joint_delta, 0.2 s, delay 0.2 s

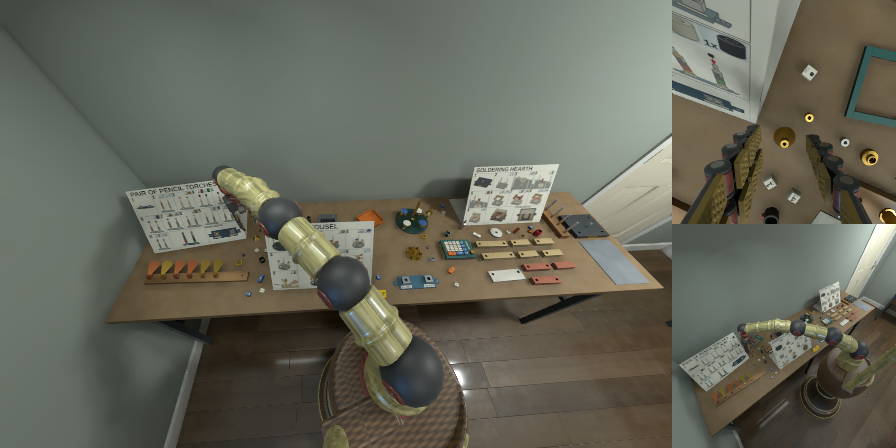R joints -22 65 10 36 0 69 8, 805 315 103, -1 -1 -100, 25 -97 1, 45. Torso joints 273. Base. Camera 53 171 936, 57 -23 -79, -36 -93 1

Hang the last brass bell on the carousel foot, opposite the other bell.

R499514503494504484494500 B500500500
